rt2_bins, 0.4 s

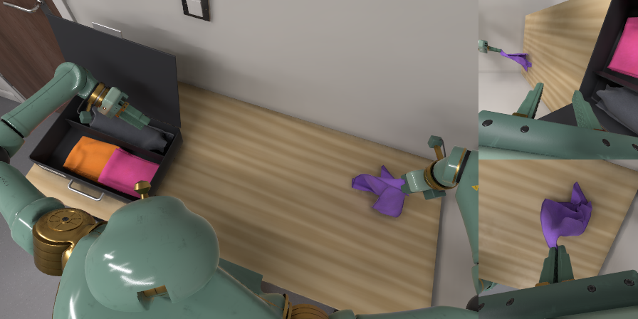R 511 -435 1033, 11 8 -99, 51 -86 -1, 3. L 436 328 1021, -1 -82 -57, 1 57 -82, 50. Base. Camera 76 -100 1838, 39 13 -91, 36 -93 2

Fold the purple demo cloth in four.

0 126 150 174 131 118 161 255 128 128 128 128 128 128 140 128 128 128
